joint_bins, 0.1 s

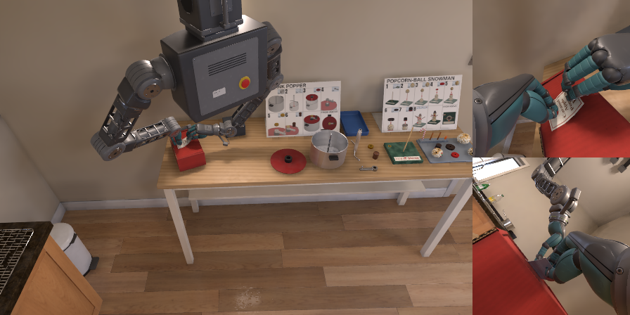R joints 27 29 -98 70 -137 -51 154, 348 24 118, 54 66 -52, 0 62 79, 0, tips 15 41 123, 21 54 125, 4 52 125, -12 48 121. L joints 18 39 -76 104 -7 -51 75, 359 80 103, -2 -8 -100, -97 22 0, 0, tips 14 -44 124, 22 -52 125, 5 -53 125, -12 -51 122. Torso joints 753. Base. Camera -943 488 1221, 63 -36 -69, -54 -84 -6

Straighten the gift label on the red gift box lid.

128 128 128 128 128 128 128 0 128 128 128 128 128 128 128 128 128 128 128 128 127 127 128 126 127 129 128 0 128 128 128 128 128 128 128 128 128 128 128 128 128 128 128 128
